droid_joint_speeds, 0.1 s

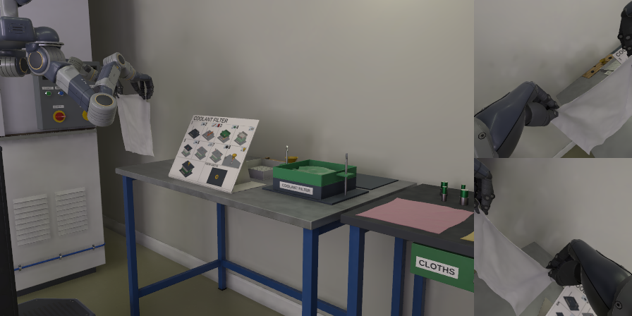R joints 63 56 -69 123 42 -66 30, 509 -164 1214, 39 19 -90, 87 24 43, 0, tips 12 44 124, 21 46 124, 2 50 127, -13 47 122, -27 49 109. L joints 46 91 -91 122 31 -63 81, 510 71 1213, 39 -17 -90, -89 19 -42, 0, tips 13 -46 124, 22 -52 126, 3 -51 125, -13 -47 122, -28 -49 109. Torso joints 735. Base. Camera -513 -1880 1270, 67 72 -17, 73 -68 -1

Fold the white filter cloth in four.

[0.08, -0.05, -0.10, 0.27, -0.11, -0.13, 0.16, 1.00, 0.000, 0.000, 0.000, 0.000, 0.000, 0.000, 0.000, 0.000, 0.000, 0.000, 0.000, 0.000, 0.000, 0.000, 0.000, 0.17, 0.02, -0.04, 0.28, -0.05, -0.07, 0.10, 1.00, 0.000, 0.000, 0.000, 0.000, 0.000, 0.000, 0.000, 0.000, 0.000, 0.000, 0.000, 0.000, 0.000, 0.000, 0.000, -0.016, 0.000, 0.000, 0.00]
